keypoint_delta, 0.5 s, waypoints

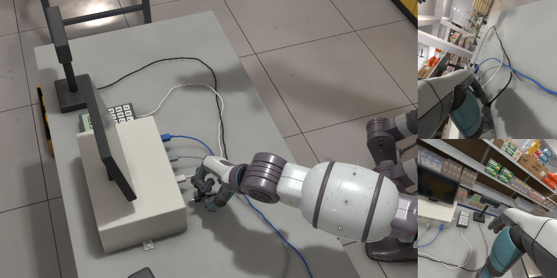R 40 785 1143, 0 100 0, -100 0 9, 119, tips 21 -14 152, 30 130 154, 6 130 155. L -31 1105 757, -51 85 -15, 38 6 -92, 0, tips 25 -44 133, 27 -72 136, 9 -56 78. Camera 1152, -1 76 65, 100 1 0

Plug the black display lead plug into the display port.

R500500500 L491500498502500494499500502t501495499i501506497m500501501
